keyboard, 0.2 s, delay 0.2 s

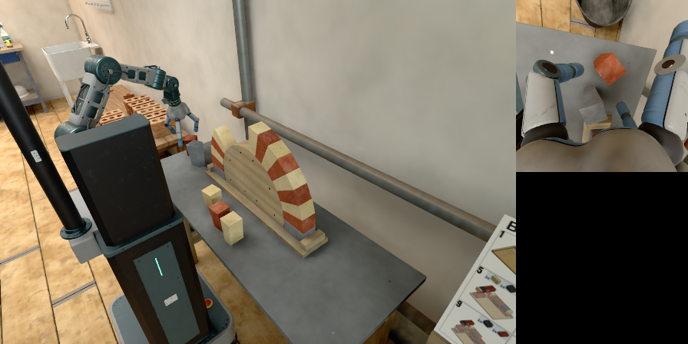R -409 657 1389, 4 97 23, 100 -4 2, 88, tips 0 -53 157, 124 0 138, 0 54 157, -124 0 138. Base. Camera 821, -4 56 83, 100 7 0

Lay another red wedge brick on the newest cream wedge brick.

> d12 f19 w35 i6 e1
